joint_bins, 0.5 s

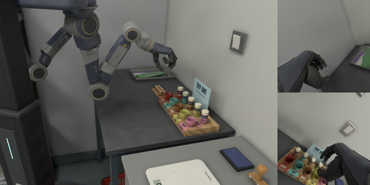R joints 29 16 39 135 1 -95 -13, 261 -520 1118, 15 -25 -96, 50 -82 29, 28, tips 15 25 124, 24 69 126, 6 68 125, -10 40 66, -21 39 59. L joints -37 30 5 98 -23 -68 31, 567 -43 1111, 41 -21 -89, -91 -3 -41, 28, tips 15 -25 125, 21 -68 126, 4 -68 125, -12 -69 121, -27 -71 109. Torso joints 695. Base. Camera -696 -636 1451, 87 22 -44, 26 -97 3

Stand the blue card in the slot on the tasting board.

done
